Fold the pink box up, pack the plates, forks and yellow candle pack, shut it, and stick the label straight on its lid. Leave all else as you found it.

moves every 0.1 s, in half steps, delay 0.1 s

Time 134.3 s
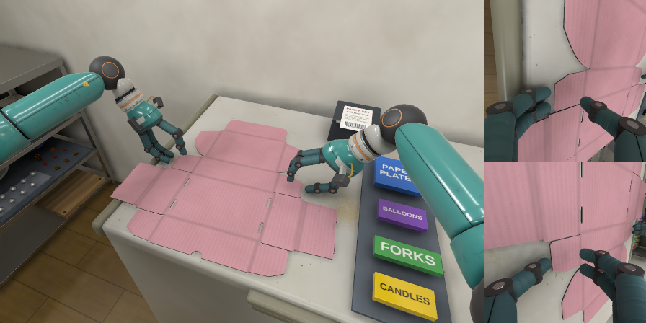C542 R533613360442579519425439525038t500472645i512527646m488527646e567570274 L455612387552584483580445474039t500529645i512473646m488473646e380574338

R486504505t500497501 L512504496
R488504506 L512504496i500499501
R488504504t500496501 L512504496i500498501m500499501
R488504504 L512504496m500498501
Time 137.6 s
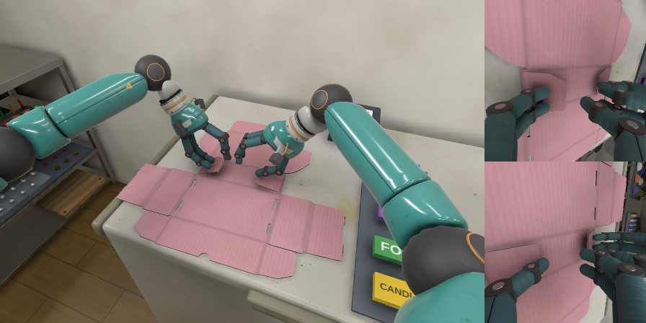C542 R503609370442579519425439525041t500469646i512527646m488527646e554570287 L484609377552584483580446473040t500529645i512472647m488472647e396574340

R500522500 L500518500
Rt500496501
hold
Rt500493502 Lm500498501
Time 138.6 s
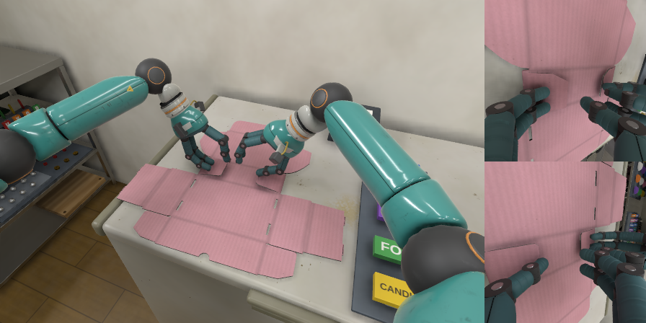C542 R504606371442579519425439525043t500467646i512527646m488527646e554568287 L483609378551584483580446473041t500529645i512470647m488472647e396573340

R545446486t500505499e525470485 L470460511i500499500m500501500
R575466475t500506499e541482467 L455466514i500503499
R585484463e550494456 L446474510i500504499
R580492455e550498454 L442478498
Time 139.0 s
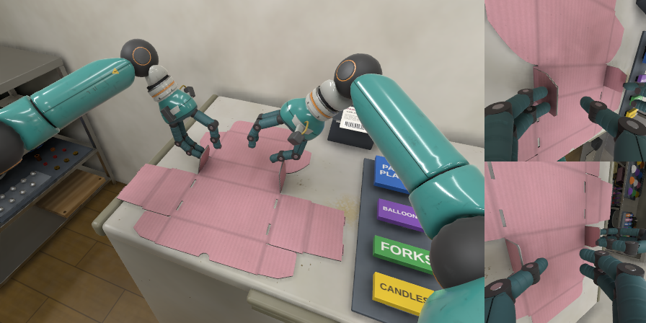C542 R513594367442579520425439525042t500469646i512527646m488527646e559562284 L477600380552584483580446473042t500529645i512468647m488472647e392569341

R554506436e556508438 L441492474
R529520419t500501500 L442508446
R507530406 L445516426
R498534402 L445522418
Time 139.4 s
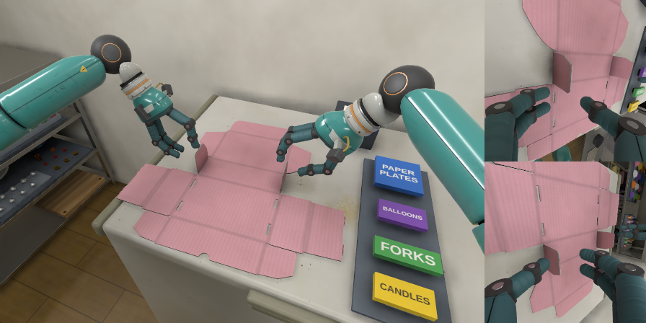C542 R525595354442579520425439525040t500470645i512527646m488527646e572563271 L464598374552584483579445474040t500529645i512472647m488472647e378570338

R494536398 L445524414
R494536398e543498408 L445524412
R494536400e537488409 L447524414500502502500
R491534408 L451526420
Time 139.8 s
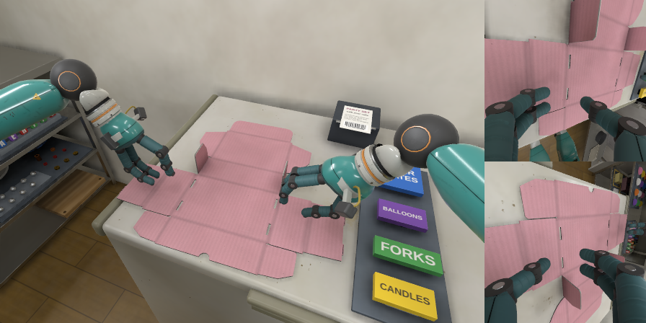C542 R524603330442579520425439525039t500471645i512527646m488527646e584565246 L451604354552584483579445474040t500529645i512472647m488472647e354573328

R489532426 L464526435
R490530446 L476528449
R493520472 L489518472
hold
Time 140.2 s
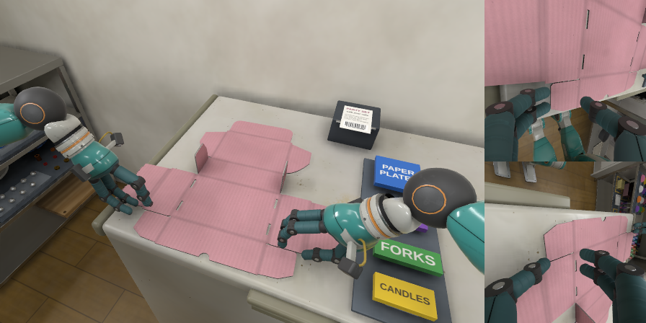C542 R522609316442579520425438525039t500471645i512527646m488527646e587563236 L444609342552584483580445473040t500529645i512472647m488472647e346572323

R500502500500500500500
hold
L500502500
R500506500 L500508500
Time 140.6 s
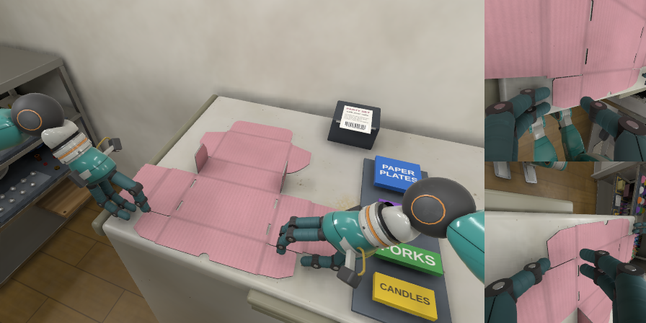C542 R522610314442579520425438525039t500471645i512527646m488527646e587563235 L444610341552584482579445473040t500529645i512472647m488472647e345572322

R498514502 L502514500
R496518502 L504516500
R494516502 L506516498
R492508504 L508510498
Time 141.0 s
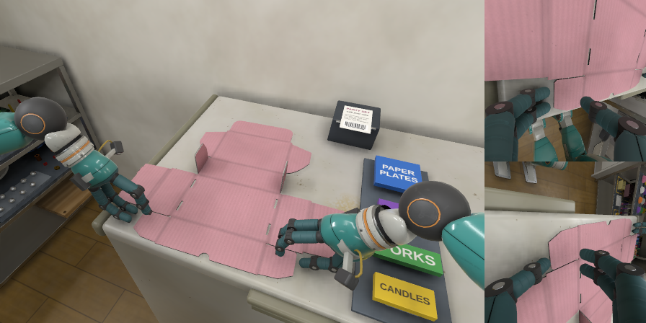C542 R521612315442579520425438525039t500471645i512527646m488527646e587564236 L444612341552584482579445474040t500529645i512472647m488472647e345574322

R488506504 L510506496m500499500
R486506503t500497501 L514504495
R486504503t500496501 L514504495
R486502503t500495501 L512502496i500498501m500497501
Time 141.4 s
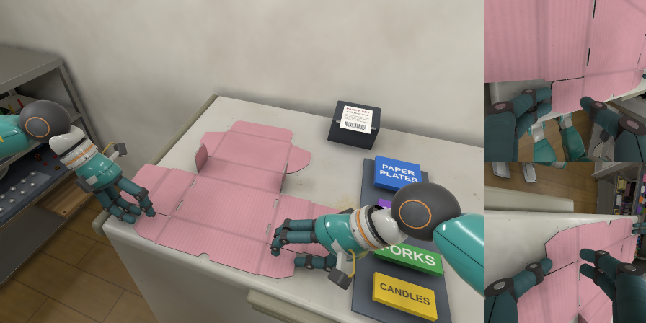C542 R519613315442579520425439525036t500474645i512527646m488527646e586566238 L446613340551584483580446473038t500529645i512473646m488474646e347575323

R486500503 L510500496i500498501
R488496504t500497501 L508494498
R490492502 L506490498
R490484502t500500501 L508482498i500502500m500502500
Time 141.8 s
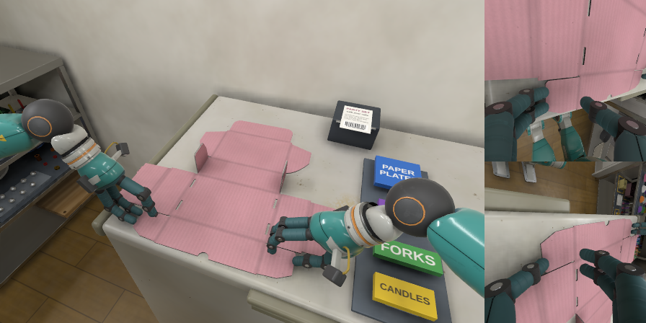C542 R518612316443579519425439525042t500469645i512527646m488527646e586566239 L447612340551584483580446473042t500529645i512470647m488470647e348575324

R490478502t500502501 L508476496i500503500
R488474504t500505500 L512470494i500504499m500504499
R484472505t500507499 L516468493i500506499m500506499
R478470507t500509499 L524470493i500507499m500507499
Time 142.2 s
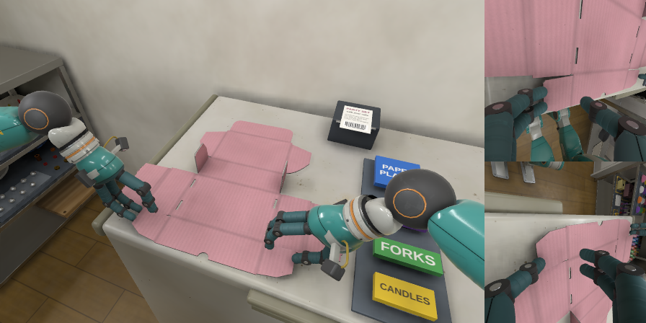C542 R516608316442579519425439525047t500464647i512527646m488527646e586564240 L448607339551584483580446473044t500529645i512468647m488468647e349573325

R472470509t500511498 L530470491i500508499m500508499
R464474511t500514498e493494526 L536476489i500509499m500509499
R458482512t500515498 L540482487i500510499m500510499
R453490514t500515498 L545492486m500508499
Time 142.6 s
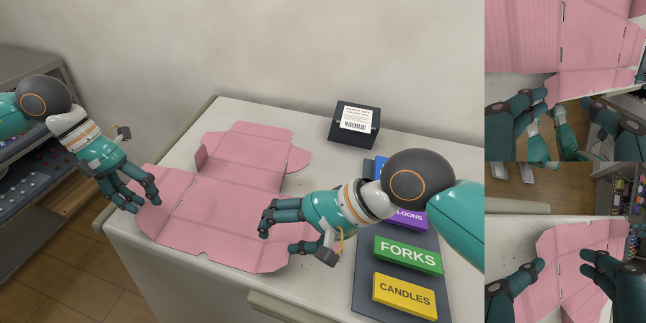C542 R512600318444580520424440526043t500468645i512527646m488527646e585561245 L453599337550585483580447473039t500529645i512472646m488472646e355571329

R453500514 L544498488
R455500514t500500501 L542502488i500498501m500498501
R455502514t500495502 L542504488i500495501m500495501
R457508514t500493502 L543512486i500494502m500494502
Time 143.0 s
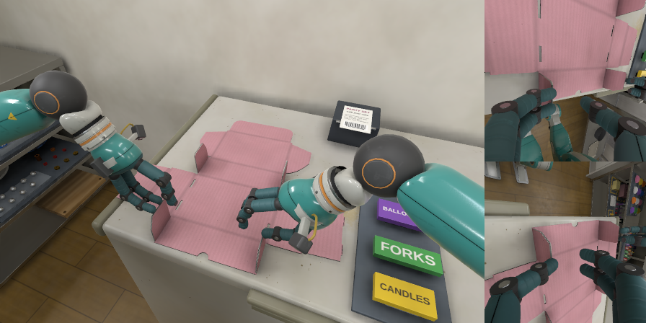C542 R504599321442579519425439525029t500482643i512527646m488527646e582564251 L461598335551584482580446473032t500529645i512480645m488480645e361572332

R459516515t500492502 L542520488i500492502m500493502
R466526513t500494501 L536530489i500492502m500492502
R474534509 L526538493i500491502m500491502
R482536505t500498500 L518538495500498498500i500493501m500497500
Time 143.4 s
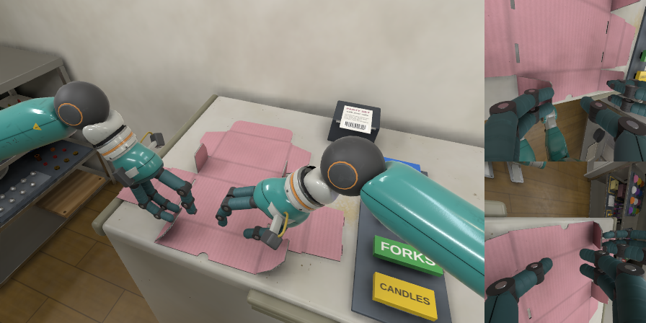C542 R495602323442579519425438525037t500473646i512527646m488527646e579568258 L470602332551584482580446473037t500529645i512475646m488475646e368576334

R488536504 L512536494
R494530502 L506528496
R498522500 L504522498
R500518500 L502520500i500499500
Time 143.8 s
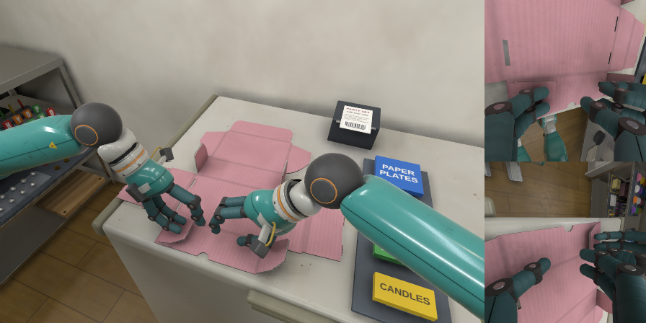C542 R492609324441579519425438525039t500471646i512527646m488527646e577572259 L472609331552584482579445474041t500529645i512470647m488472647e370580334

R500516500 L500518500
R500510502 L500516500
L502514500i500496502
R500506502 Li500495503m500497502
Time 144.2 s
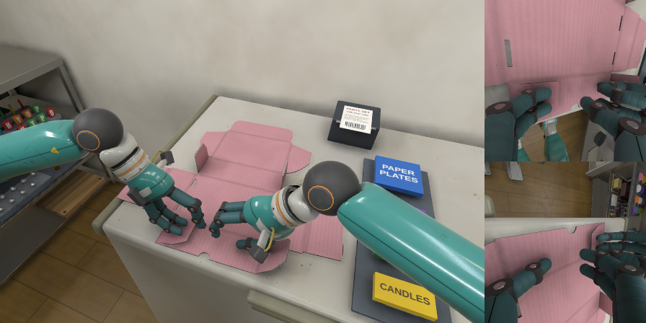C542 R492612324441579520425438525037t500473645i512527646m488527646e577573259 L472611331552584483579445473037t500529645i512474645m488475645e369581333

Rt500497501 Li500494503m500496502
R504500500t500496501 Li500493503m500495502
R524476495 Li500492503m500494502
R546448488t500495501 Li500491503m500493502
R559438482t500499500e530452457 Lm500492503
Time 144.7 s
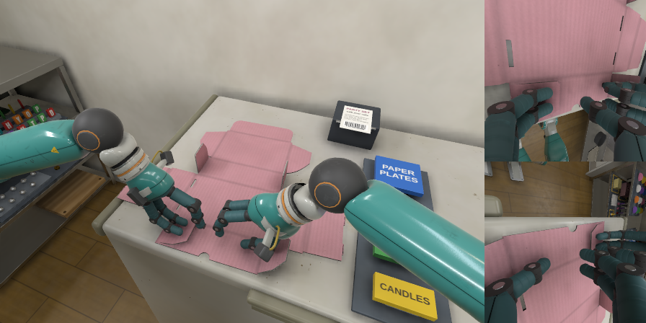C542 R496608323442579520425438525040t500470646i512527646m488527646e578572257 L472611331552584483580446474036t500529645i512475645m488476646e369581333

R563448478500500500500t500501500e528454451 L504514498i500490504m500492503
R569468479e526462443 L504518498i500490503m500491502
R573488477 L504520498i500489503m500491502
R563506480 L504522498m500490502
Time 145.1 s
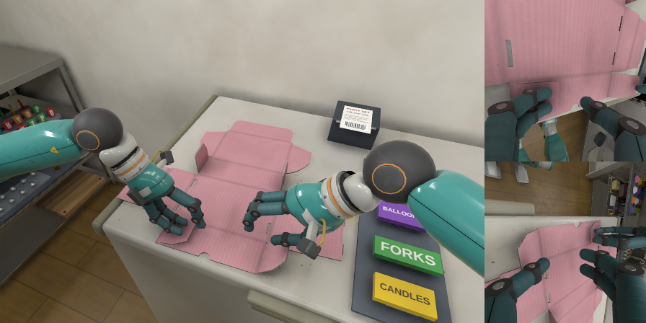C542 R510599318442579520425438525040t500471646i512527646m488527646e584563247 L472610331552584483580446473037t500529645i512475646m488475646e369581333

R544518488 L504522498i500488503
R528530495 Li500487503m500489502
R512534500 Lm500488503
R488528508 Li500486504m500487503
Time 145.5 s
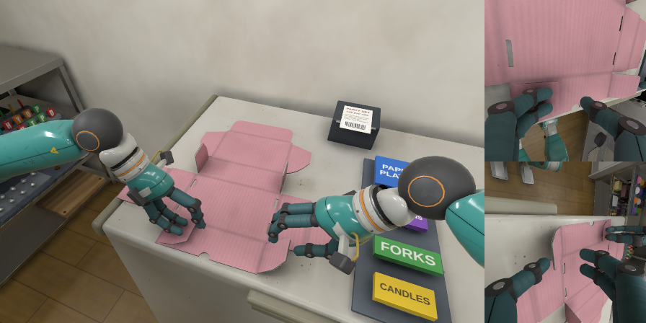C542 R518603316442579520425438525040t500471646i512527646m488527646e586561238 L472611331552584484580446473037t500529645i512475646m488476646e369581333

R468520513 Li500485504m500486503
R463508515
R468496513 Li500484504m500485503
R472486511
